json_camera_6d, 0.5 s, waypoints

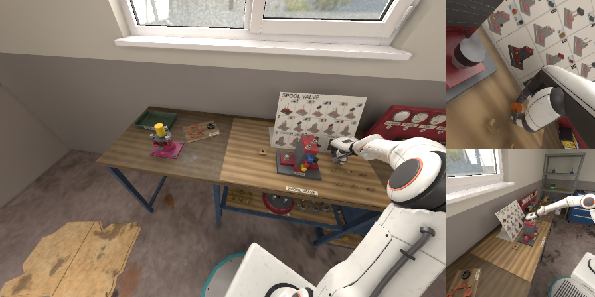R 641 61 839, 38 61 69, -3 -74 67, 10, tips 21 42 177, 22 85 178, 9 62 98, -14 57 87, -30 57 78. Base. Camera 687, 0 -69 -73
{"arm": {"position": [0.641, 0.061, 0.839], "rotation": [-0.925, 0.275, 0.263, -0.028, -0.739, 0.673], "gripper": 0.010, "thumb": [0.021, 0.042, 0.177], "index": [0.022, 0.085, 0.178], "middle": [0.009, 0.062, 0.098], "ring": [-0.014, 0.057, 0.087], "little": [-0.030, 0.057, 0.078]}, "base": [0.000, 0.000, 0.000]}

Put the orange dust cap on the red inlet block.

{"arm": {"position": [0.641, 0.053, 0.831], "rotation": [-0.925, 0.274, 0.263, -0.029, -0.741, 0.671], "gripper": 0.000, "thumb": [0.023, 0.051, 0.175], "index": [0.024, 0.077, 0.176], "middle": [0.010, 0.062, 0.090], "ring": [-0.015, 0.059, 0.080], "little": [-0.030, 0.059, 0.073]}, "base": [0.000, 0.000, 0.000]}
